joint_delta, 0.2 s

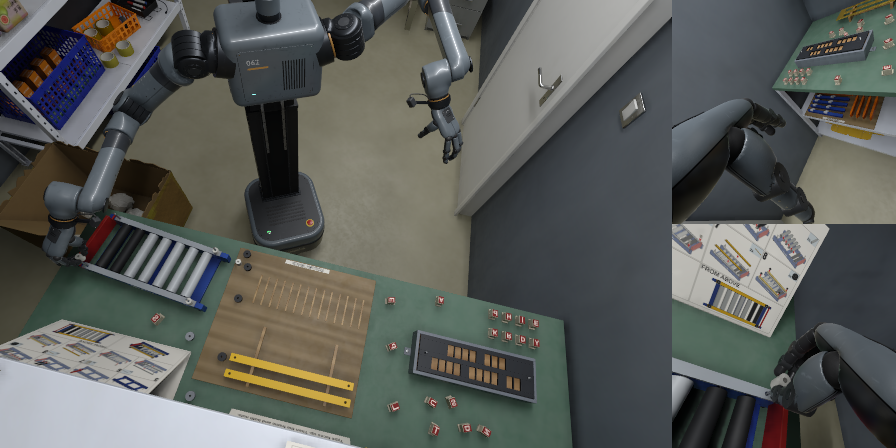R joints -14 49 21 91 30 -63 37, 418 -690 139, 0 1 -100, 66 -76 -1, 10, tips 17 33 123, 25 60 124, 6 58 124, -13 42 56. L joints 90 138 -98 128 -101 51 -140, 399 442 324, 0 0 -100, -90 -43 0, 96, tips 17 13 122, 29 -106 123, 6 -107 125, -18 -107 121. Torso joints 798. Base. Camera 951 -139 1178, -39 20 -90, 29 95 9

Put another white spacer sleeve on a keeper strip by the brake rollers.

R507505499463506524480490t500506499i500496499m500497499r500500500 L500500500499500500499500 B500500500
